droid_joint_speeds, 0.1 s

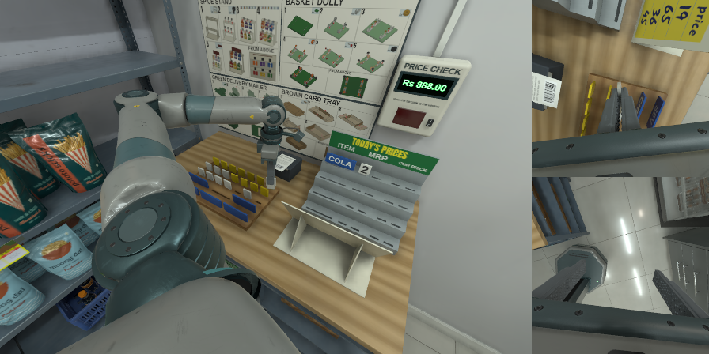R joints -15 130 20 118 -55 74 -145, 457 -391 351, 0 0 -100, 0 -100 0, 128. L joints 102 90 -105 118 -92 87 -13, 417 536 141, 0 0 -100, -67 -74 0, 5. Torso joints 764. Base. Head 57 41. Camera 99 72 638, 41 64 -65, 84 -54 0

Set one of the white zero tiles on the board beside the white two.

[-0.02, -0.01, -0.02, 0.03, -0.04, -0.04, 0.02, 0.00, 0.11, -0.28, -0.09, -0.13, 0.07, -0.01, 0.80, 1.00, 0.022, 0.000, 0.000, 0.00, 0.00, 0.00]
